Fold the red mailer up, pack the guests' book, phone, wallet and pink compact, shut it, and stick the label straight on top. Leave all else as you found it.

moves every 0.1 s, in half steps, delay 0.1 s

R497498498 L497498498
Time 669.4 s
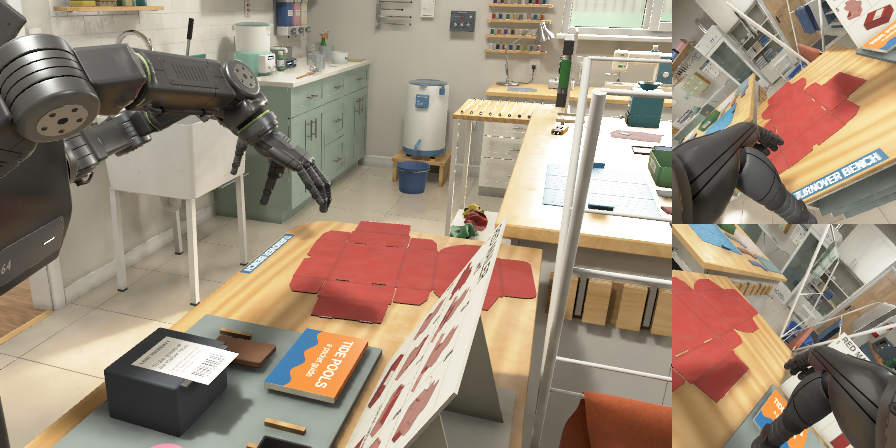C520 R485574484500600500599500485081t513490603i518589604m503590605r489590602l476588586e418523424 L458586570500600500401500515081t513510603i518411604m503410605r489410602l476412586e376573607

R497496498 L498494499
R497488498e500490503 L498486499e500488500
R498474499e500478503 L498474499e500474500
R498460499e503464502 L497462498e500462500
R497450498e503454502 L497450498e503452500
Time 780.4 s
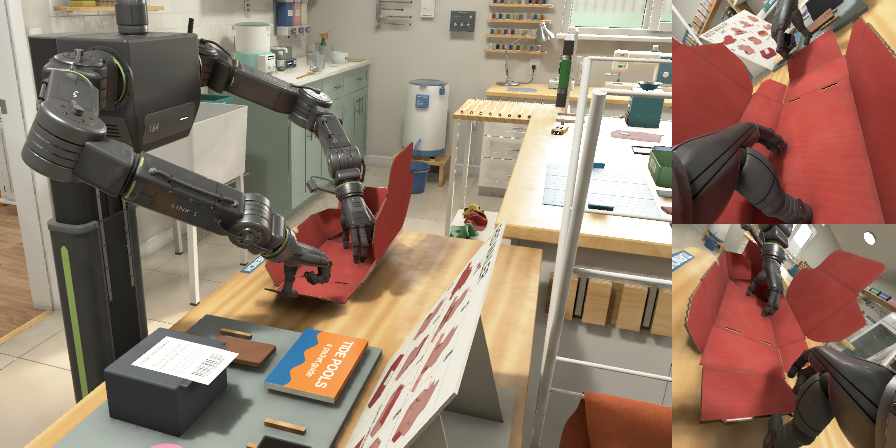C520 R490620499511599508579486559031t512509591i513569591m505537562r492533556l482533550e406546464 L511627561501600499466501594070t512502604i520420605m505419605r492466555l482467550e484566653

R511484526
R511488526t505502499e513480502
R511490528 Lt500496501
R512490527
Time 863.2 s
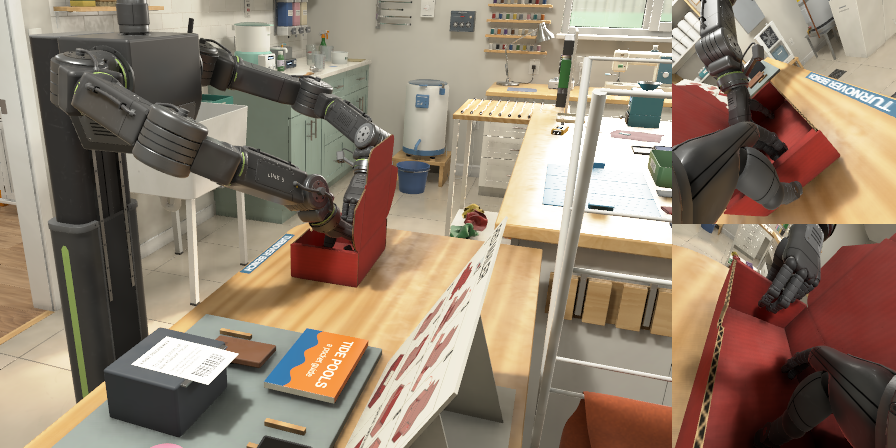C520 R506627543501600500583499556071t513497605i520581605m505580605r492534556l482533550e437551485 L511618579499600502532499595027t513481604i520441605m505441605r492466553l482467548e484559660

Lr500500506l500500501
Rt502502500m500511501 Ll501501502
R495530496 L503504500r500500504
R495508496 L501486498e504486501
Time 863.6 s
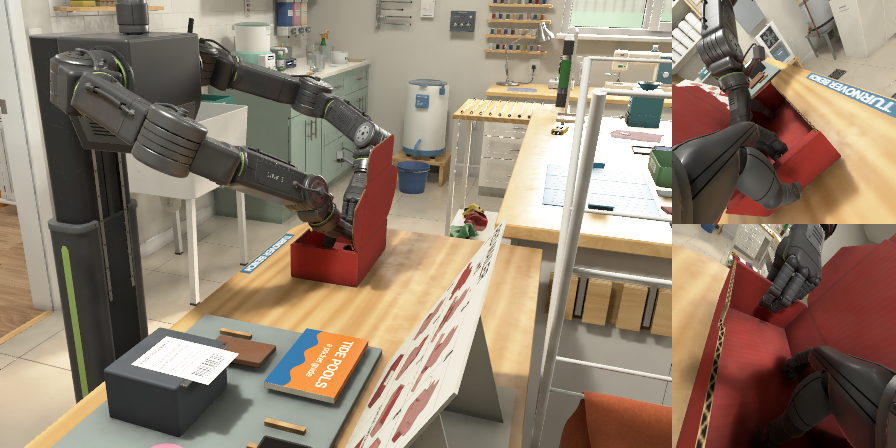C520 R506627543502600500583499556070t513497605i520581605m505580605r492534556l482533550e437551484 L511618579499600502532499595028t512481604i520440605m505441605r492467556l482467549e484559660

R494480498t502502500 L501462498e504472511
R492434501t501501500 L500430510498494499500r500500501
R480390503499502502500t499496500i500503500 L498410533497484498500r500500499
R450374490500508500500t499490498i500507499m500502499e462430457 L491418568494468495500r500500498
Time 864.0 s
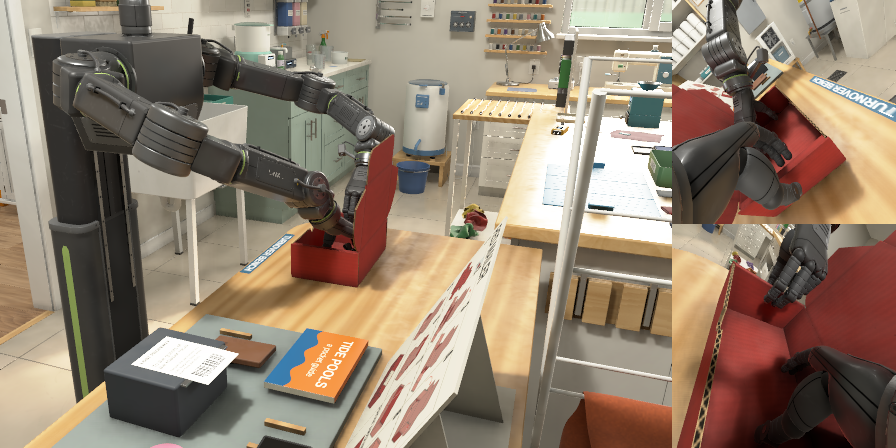C520 R506624542500600500583500556073t514499605i520581605m505590606r492534556l482533550e436549483 L512612579499600502531499595028t512481604i520440605m505440605r492467560l482468550e485555662

R424386468500518500500i500507499m500500499 L492440598490456493500
R406420435500530503500t499495499i500505499 L494460615488446493500r500500498
R406454405500540503500m500499500 L497468618486444492500r500500498
R429476377500546503500m500499500 L497472618485444494500
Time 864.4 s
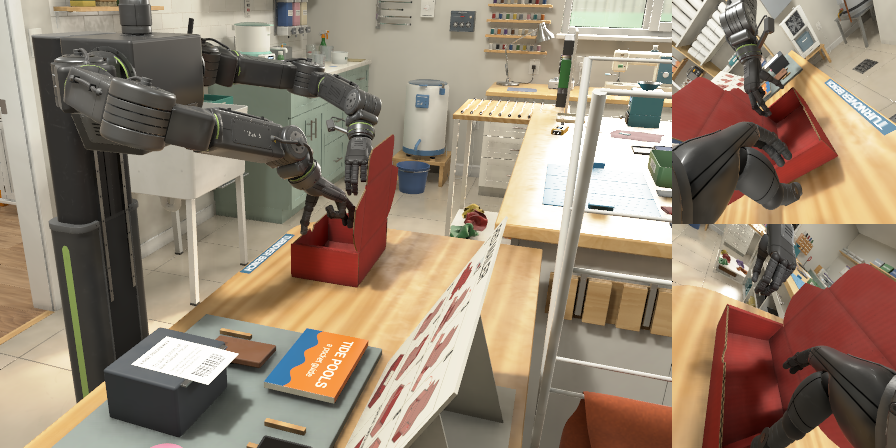C520 R492602535500600500590500544081t513490603i520589604m505590605r492534556l482533550e420538469 L511599597504600495502505600028t512481604i520440605m505440605r492467557l482468550e472547687

R456480358500548503500e393490453 L497470618485444494500
R481482348500548503500e406488465 L498470620484444495500
R491482344499546502500e420490477 L498470620482444497500
R497482343499546502500e432492484 L498470620481444498500
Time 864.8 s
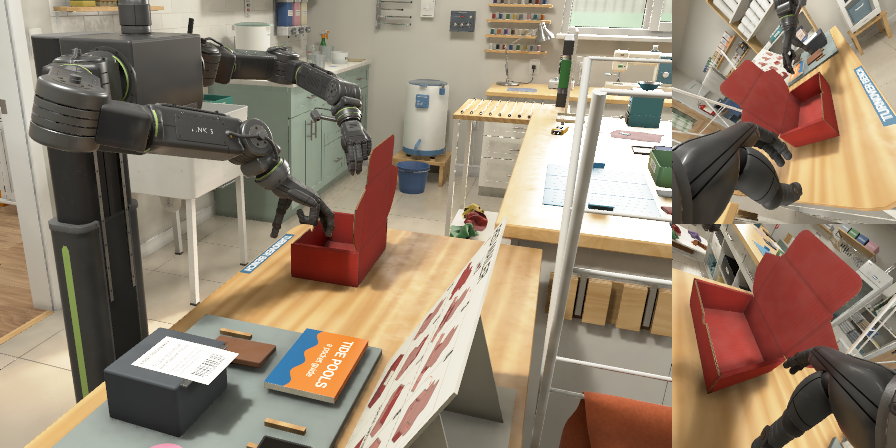C520 R485599510500600501599500516081t512490603i520589604m505590605r492534556l482533550e401536462 L511593618511599488468515593028t512481604i520440605m505440605r492467556l482468550e452540704

R501482344499544502500e446492489 L496472619481444498500
R509484344499542502500e465494494 L497470618480446500500
R519484344499538502500e482496497 L496472612480448500500
R530486345499532502500e504498501 L497480578486464499500
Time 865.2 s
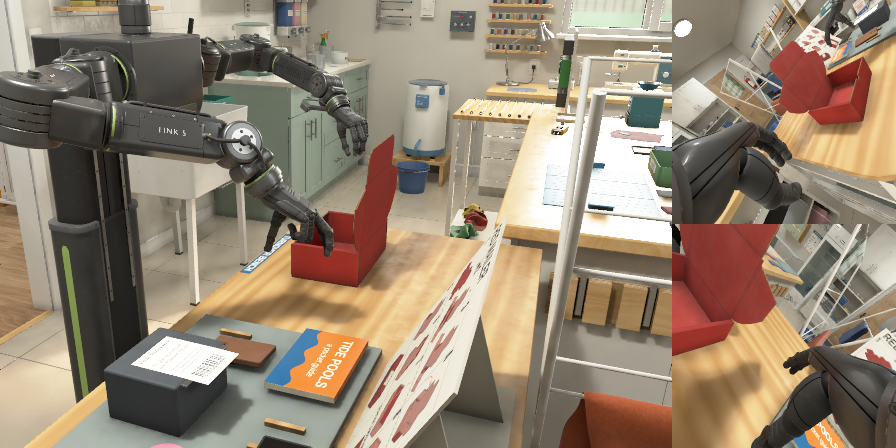C520 R486596486499600501600501493081t512490603i520589604m505590605r492534556l482533550e394535461 L511588637517597481441525577028t512481604i520440605m505440605r492467556l482468550e436535711

R538488349497528500500e526496505 L499492539
R543490348497526500500
R544490358498524499500
R528492402498518499500
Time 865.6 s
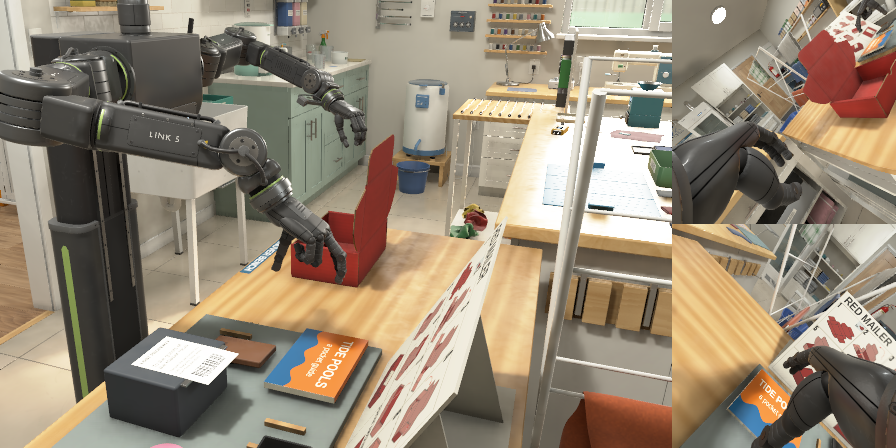C520 R493594458498600502597502474081t512490603i520589604m505590605r492534556l482533550e397534461 L511586647521595478430530565028t512481604i520440605m505440605r492467556l482468550e428531713

hold
R500496487
hold
hold
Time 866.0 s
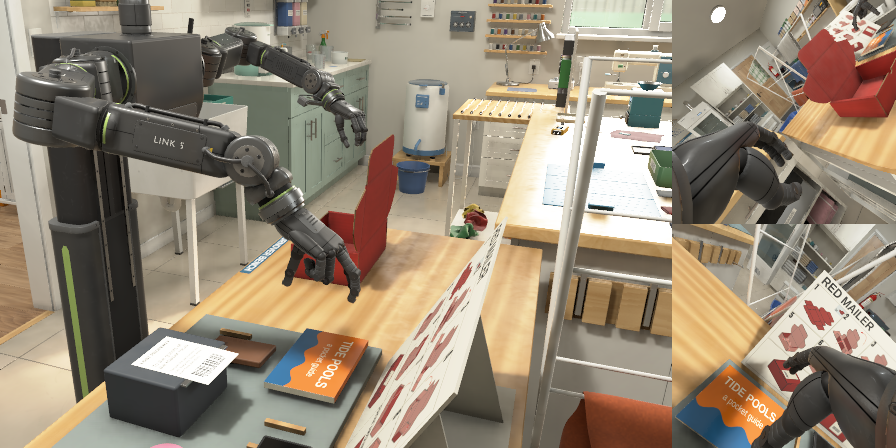C520 R496593446498600502594502467081t512490603i520589604m505590605r492534556l482533550e402535462 L511586647520595478430530565028t512481604i520440605m505440605r492467556l482468550e427531713

hold
hold
hold
R499498502 L499498502
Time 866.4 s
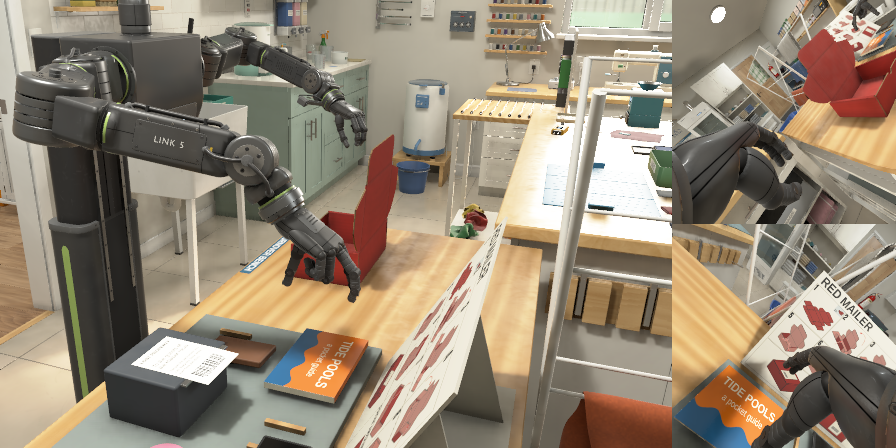C520 R497593446499600501594502467081t512490603i520589604m505590605r492534556l482533550e402535462 L511586647520595478430530565028t512481604i520440605m505440605r492467556l482468550e428531713

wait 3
Rt500499500i500501500
Rt500494498i499507497m500504498r500499504l500500501
Rt498487493i498513492m499511494r498507524l500500512
Rt499484489i498517488m498514491r497537540l497516534
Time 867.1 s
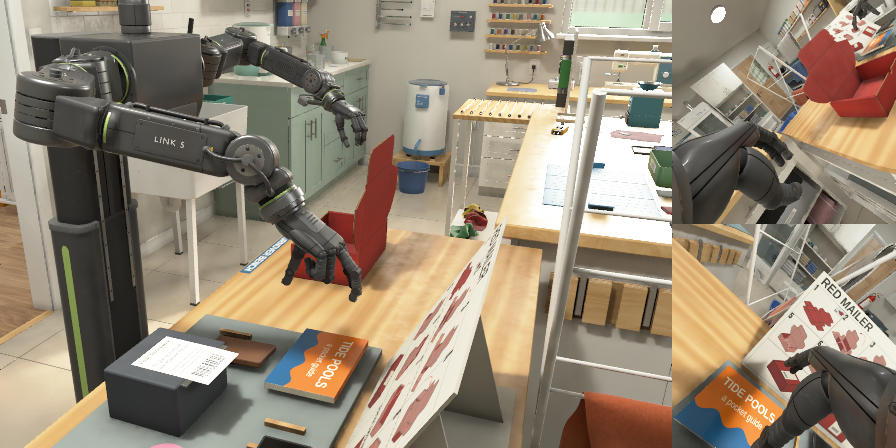C520 R497593446499600501594502467081t512483601i519595602m505594603r493533565l483532553e402535462 L511586647520595478430530565028t512481604i520440605m505440605r492467556l482468550e428531713

Rt500486488i499514489m498513490r494568528l493552532
Ri499510491m499509492r499567506l491568508
Rt504496496i500506493m500507494r502536494l494554485
Rt504498499i500502497m500504497r503516492l500521486
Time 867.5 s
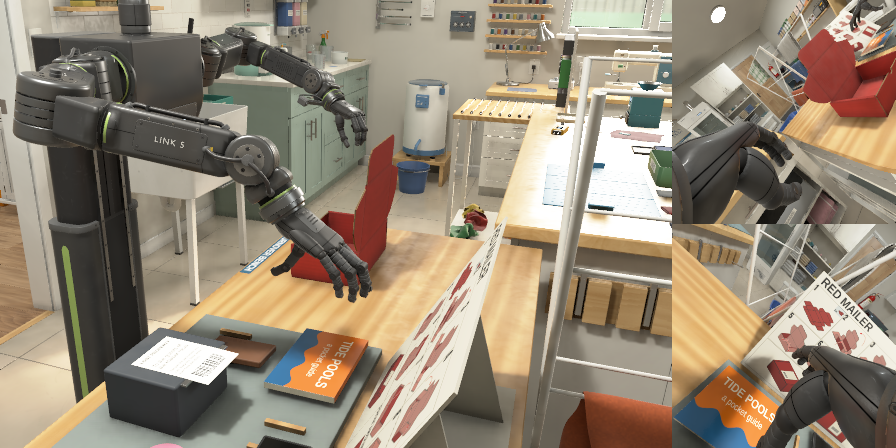C520 R497593446499600501594502467081t513470589i518610590m503608592r488605592l474598578e402535462 L511586647520595478430530565028t512481604i520440605m505440605r492467556l482468550e428531713

Rl501507492
R499508502t498505504i500493505m500494505r501498502l502499501
R500528503498500499500t498503503i500496504m500497504r500497502l500500501
R499540504498500496500t497502502i500498502m500498502
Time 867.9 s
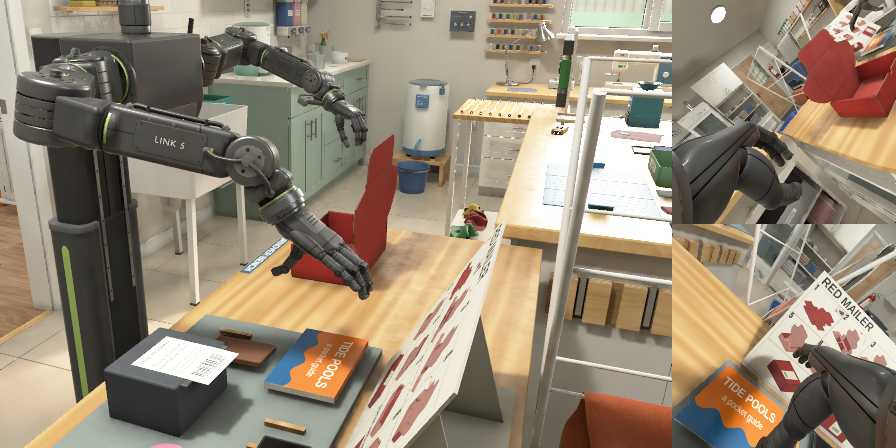C520 R497594446499600501594502467081t514471592i518607592m504607593r490608590l475603573e402535462 L511586647520595478430530565028t512481604i520440605m505440605r492467556l482468550e428531713

R499532504t499501500
Rt499501500
R497502500l500501499 L497500500
hold
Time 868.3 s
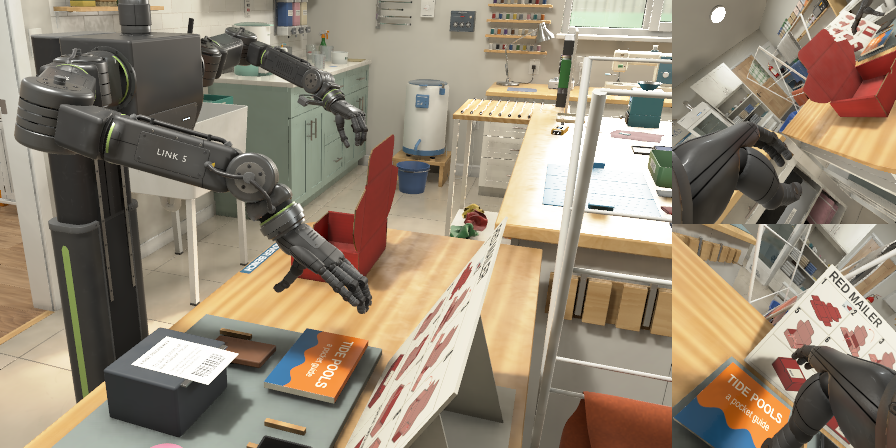C520 R497599446500600500594500467081t512473593i518606593m504607594r490607591l475602574e402537462 L511586647520595478430530565028t512481604i520440605m505440605r492467556l482468550e428531713

hold
Rt501499499
hold
hold
R497498500
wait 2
R497534500
R499570502
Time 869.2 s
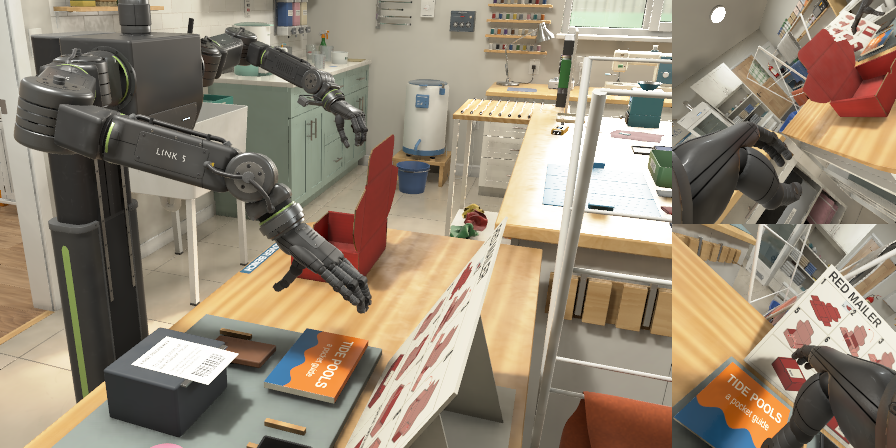C520 R497600446500600500594500467081t513472592i518606593m504607594r490607591l475603573e402538462 L511586647520595478430530565028t512481604i520440605m505440605r492467556l482468550e428531713

R498594503e524530508
R497596500e527532510
R497584500
R496570502
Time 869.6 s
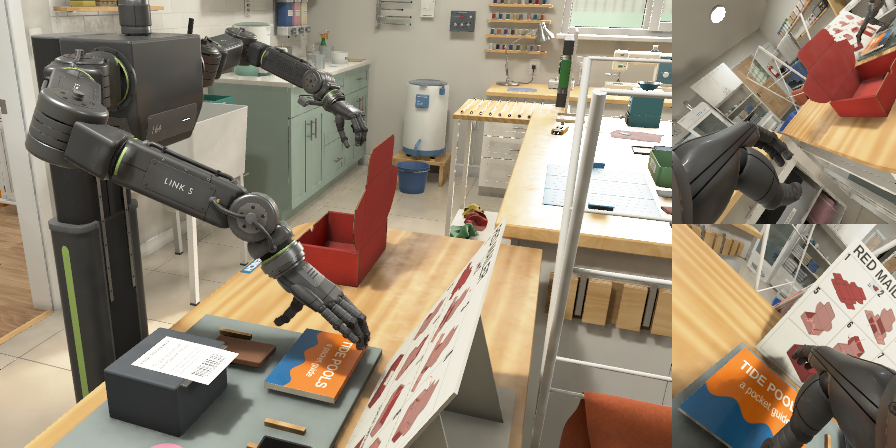C520 R497615447500600500594500467081t513472592i518606593m504607594r490607591l475603573e406542464 L511586647520595478430530565028t512481604i520440605m505440605r492467556l482468550e428532713

R496552502
R497536500
R497520500
hold
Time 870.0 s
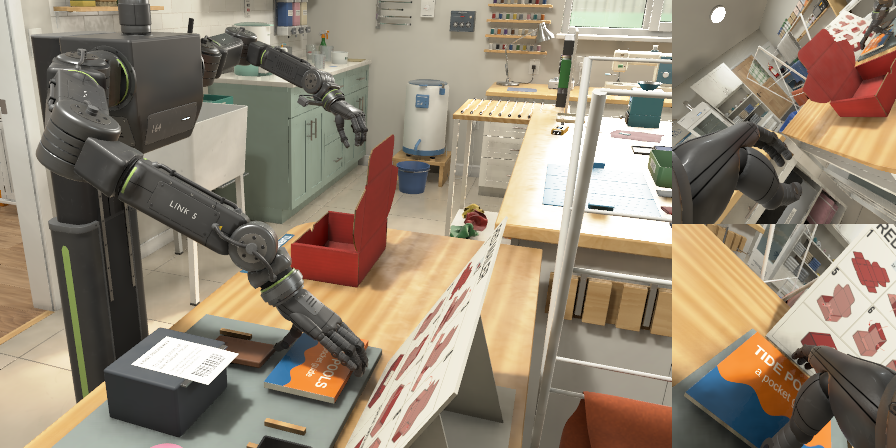C520 R497625447500600500594500467081t513472592i518606593m504607594r490607591l475603573e409547465 L511586647520595478430530565028t512481604i520440605m505440605r492467556l482468550e428531713

R499502502
hold
hold
Rt500502502i500497502m500497502r500499502l501497503
R497498500t500507505i500492506m500492506r500493506l501492507
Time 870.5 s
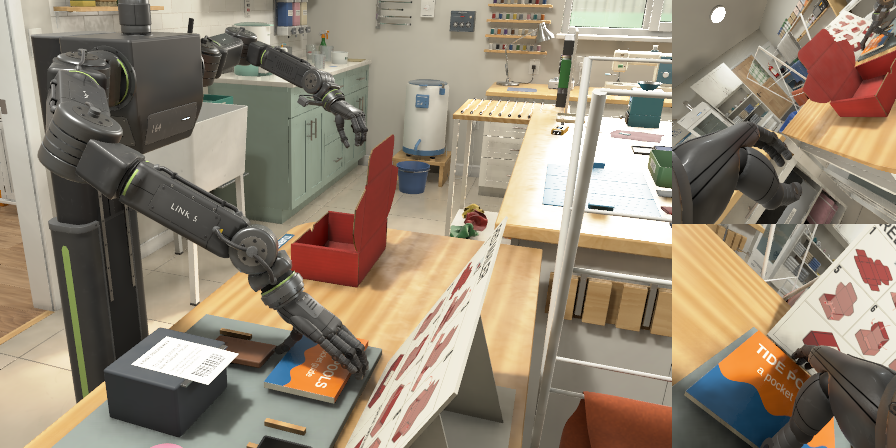C520 R497626447500600500594500467081t513472592i518606593m504607594r490607591l475603573e409547465 L511586647520595478430530565028t512481604i520440605m505440605r492467556l482468550e428531713

Rt500511507i500488508m500488508r500489508l501490509
Rt500510506i500488508m500488508r500487508l501490508
Rt500499501i500493505m500491505l500496503
Rt500502500i500496501m500501498r500498501l500499501
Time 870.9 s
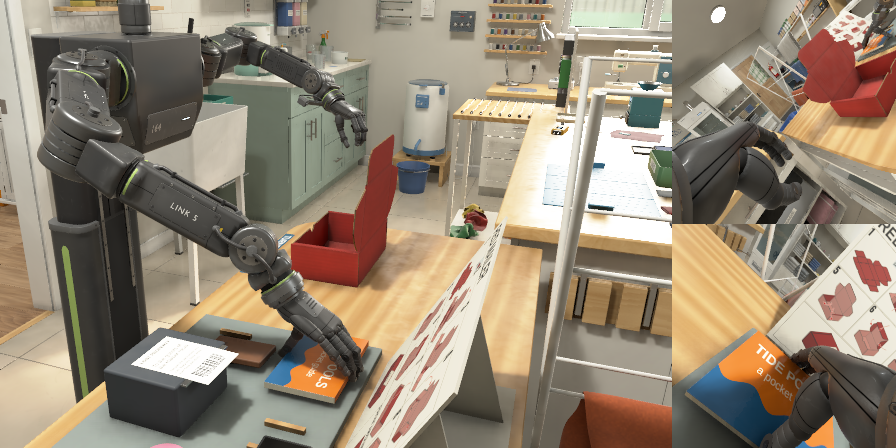C520 R497625447501600500594499467081t513478597i518599600m504596603r490596599l476591583e409547465 L511586647520595478430530565028t512481604i520440605m505440605r492467556l482468550e428531713

Rt499504501i500496500r500499500
Rt499510504i500492503m500499500l500496503
Rm500495502
Rt499507503m500495503
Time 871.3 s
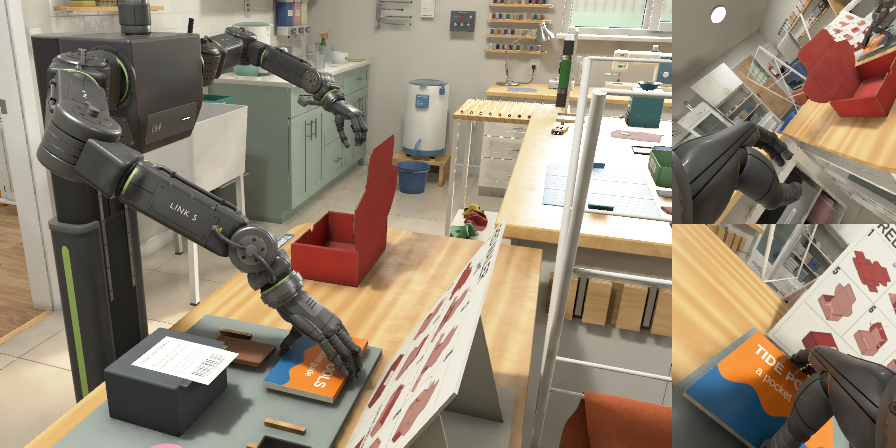C520 R497625447501600500594499467081t513480598i518597600m503596601r490596599l476589585e409547465 L511586647520595478430530565028t512481604i520440605m505440605r492467556l482468550e428531713

Rt499507503i500491504
Rt499508503
Rt499509503i500490504m500495501
R498500499t499511504i500489504
R498498499
R498496499t499512504i500488504m500494501r500497501
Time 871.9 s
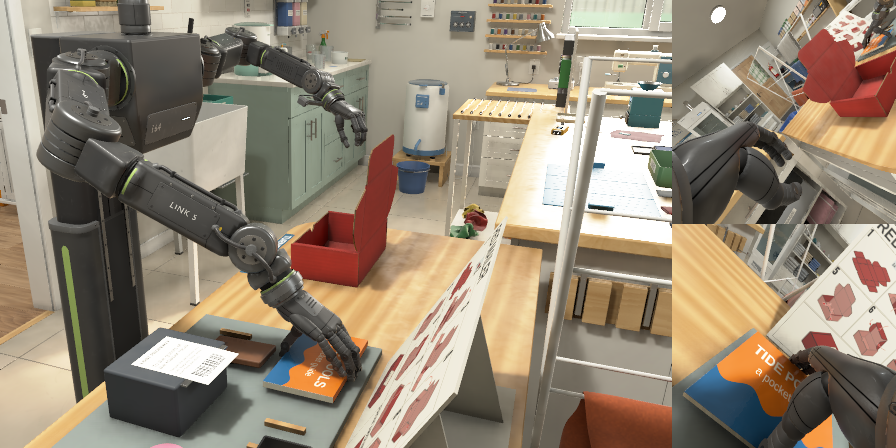C520 R497625447500600500594500467081t513481599i518596601m504595603r490596599l476587586e409547465 L511586647520595478430530565028t512481604i520440605m505440605r492467556l482468550e428531713

R498494499t499514504
R497490500t499515504i499488504
R499486502t499516505i499487505m500493502
R499480502
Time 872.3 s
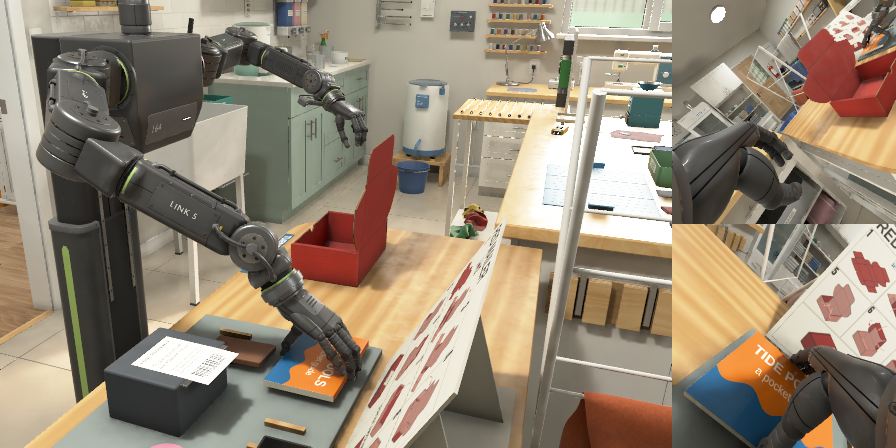C520 R497624447500600500594500467081t513482599i517597600m503596602r489596599l476587586e408547465 L511586647520595478430530565028t512481604i520440605m505440605r492467556l482468550e428531713

R499472502t499517505i500485505m500491502
R496444505t499519505i500484505r501496501
R494420515
R482426551t499521506e468462486
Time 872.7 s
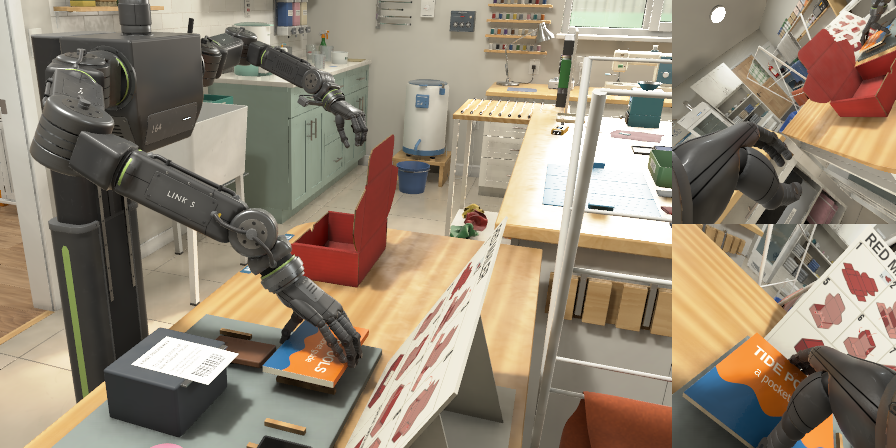C520 R497617447500600500594500467081t513481599i518596601m503595603r490595599l476587586e407545464 L511586647520595478430530565028t512481604i520440605m505440605r492467556l482468550e428531713

R469452592t498523506i499484505m500491502r500497501 Le503510500
R458476621
R456486629t499525506i499483505
R458490633t499526506i500482505m501490501
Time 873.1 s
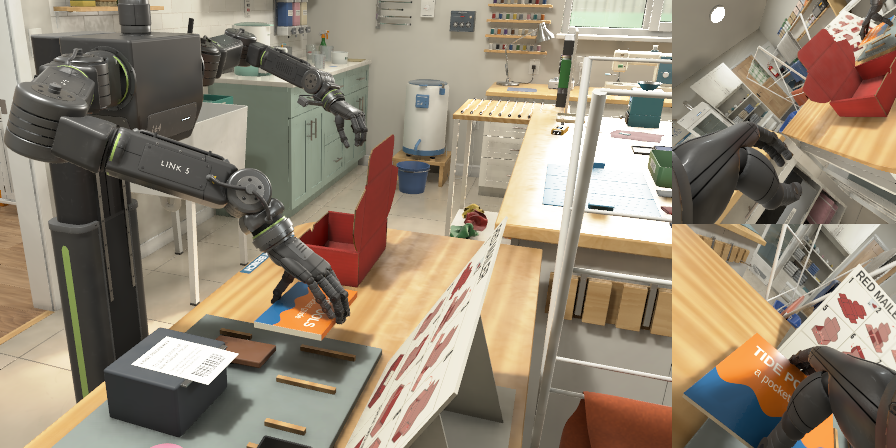C520 R491609463501600500594499467081t513481599i517596601m503595603r490595599l476587586e399539462 L511586647520595478430530565028t512481604i520440605m505440605r492467556l482468550e428532713

R462492634t499527506
R470492637502498501500t499528506i499481505m501489502r501496501e524498505
R477488638
R484488638
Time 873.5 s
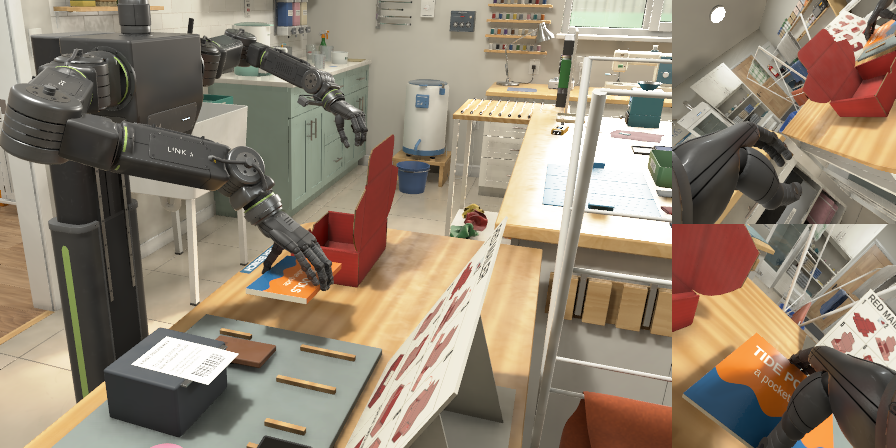C520 R486607487501600500594499467081t513481599i518595601m504595603r490595599l476587586e398540461 L511586647520595478430530565028t512481604i520440605m505440605r492467556l482468550e428532713

R489488639
R492488638
R494486638e593508539
R494486638e603496549
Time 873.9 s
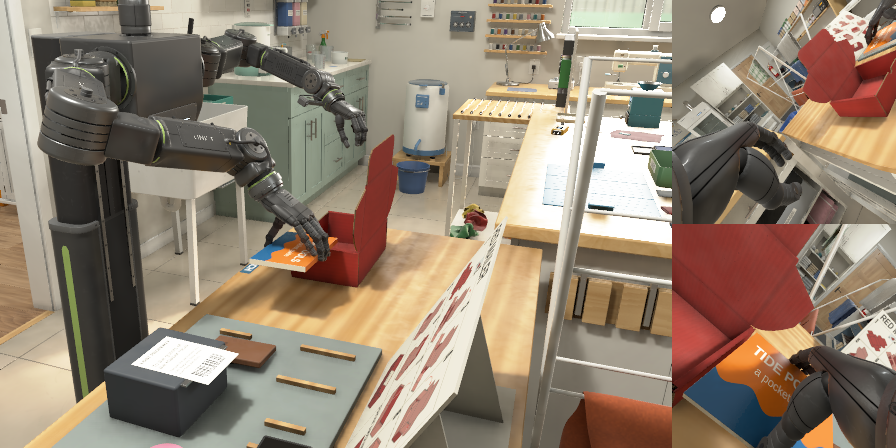C520 R484605512501600500594499467081t513482599i518596601m504595603r490595599l476587586e409541465 L511586647520595478430530565028t512481604i520440605m505440605r492467556l482468550e427533713

R497484638e615468563
R512486634e624448585 Le499504502
R533484627500498500500e622432601
R555486611e608426613
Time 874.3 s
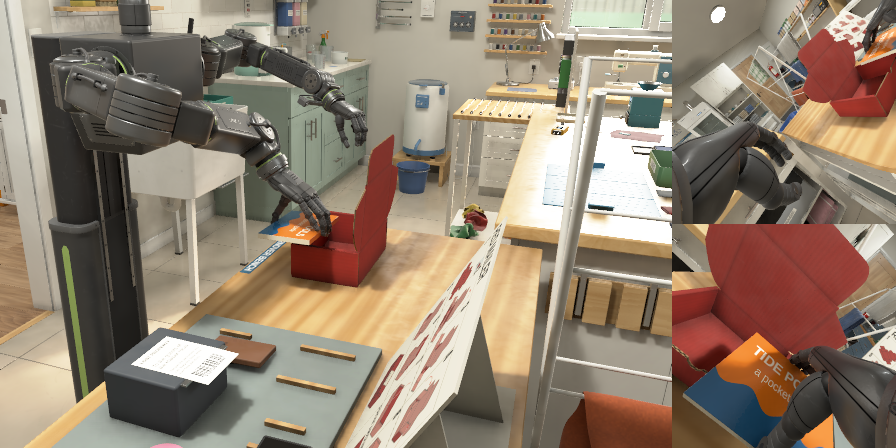C520 R486603540500600500595500467081t513482600i518596601m504595603r490595599l476587586e435534481 L511586647520595478430530565028t512481604i520440605m505440605r492467556l482468550e427533713

R570486594e588428616
R569486571e563442599
R556486552t499526506m500488502r500495502e541468573
R531490528
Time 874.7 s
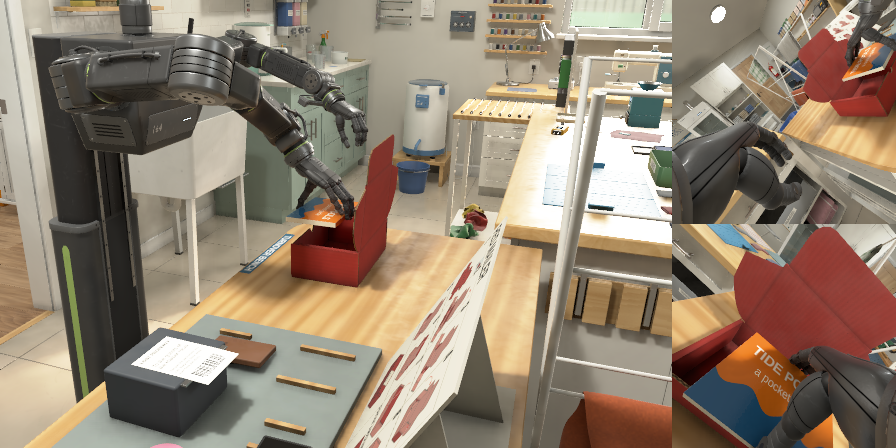C520 R497601553500600500595500468081t513482600i518596601m504595603r490595599l476587586e447525496 L512586647520595478430530565028t512481604i520440605m505440605r492467556l482468550e427533713

R512494511
hold
hold
hold
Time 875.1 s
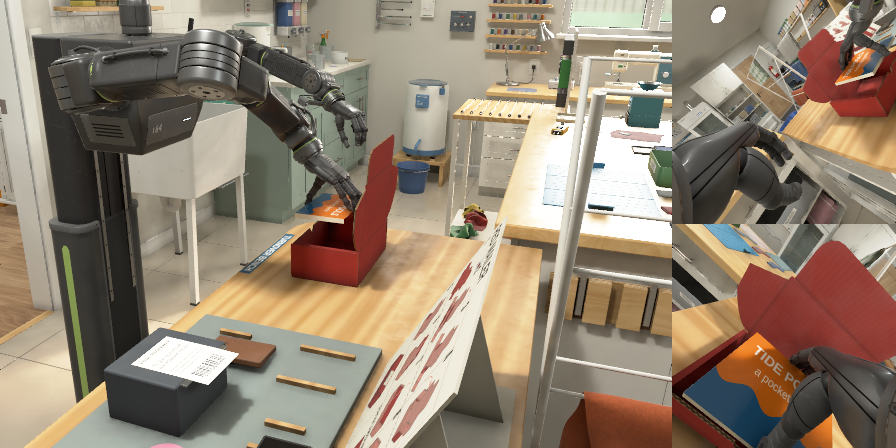C520 R500600556500600500595500468081t513481599i517595601m503594603r490595599l476587586e449523501 L511586647520595478430530565028t512481604i520440605m505440605r492467556l482468550e427533713

R512522494
R523548490t498526506i500482505r501495502
R523568490
R513574492e514548518
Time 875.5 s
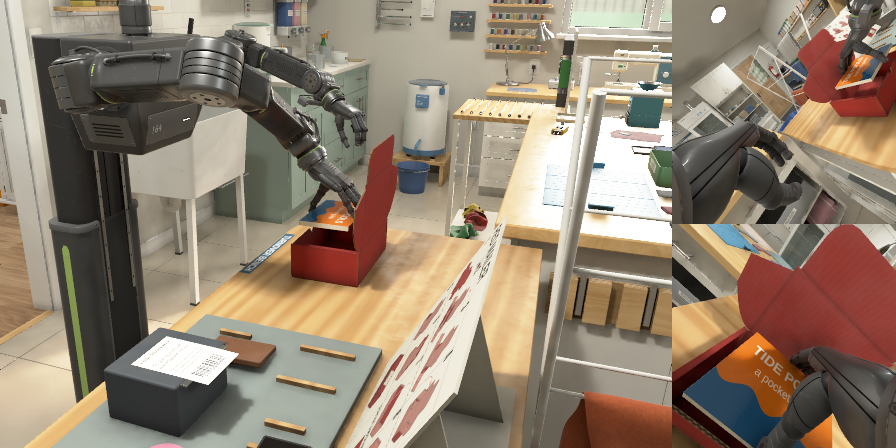C520 R504607555500600500595500468081t513481599i518595601m503594603r490595600l476587586e451529502 L511586647520595478430530565028t512481604i520440605m505440605r492467556l482468550e427533713

R504576495r500494502
R500574497e506560509 Le503500500
R496568499e500570503
R497556500e497562500
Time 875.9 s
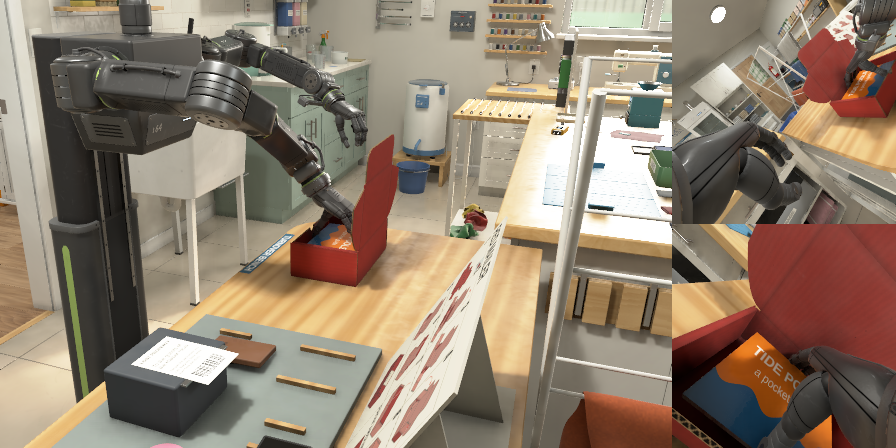C520 R505620555500600500595500468081t513481599i518595601m504594603r490594600l476587586e452535503 L511586647520595478430530565028t512481604i520440605m505440605r492467556l482468550e427533713

R496544499e498550503
R497532498e496536499
R497518498
Rt500521506i500487504m500492501r500495502
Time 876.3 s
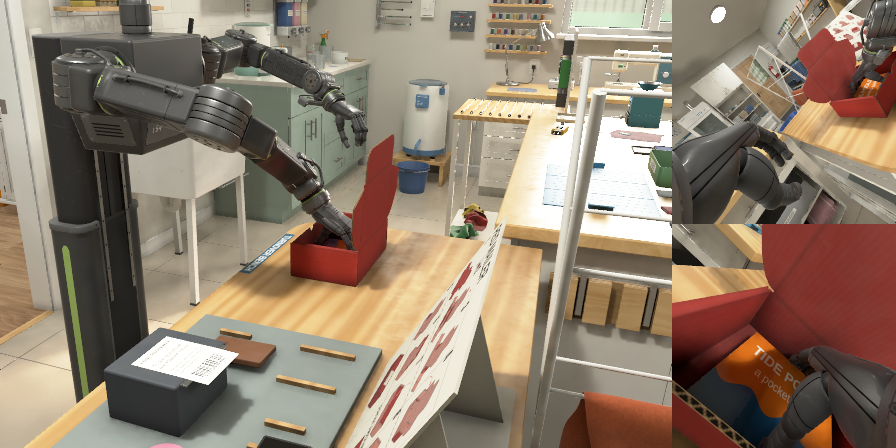C520 R504628555500600500595500468081t513481599i518595601m504594603r490594600l476587586e451545503 L511586647520595478430530565028t512481604i520440605m505440605r492467556l482468550e427533713

R498502499t499506503i500496502m500497501r500498501
R498502499t500499500i500501500m500501500r500501500
Rt500499499i500501499m500501499r500501499l500501499
Rt499498498i500501499m500502499r500502498l500502498
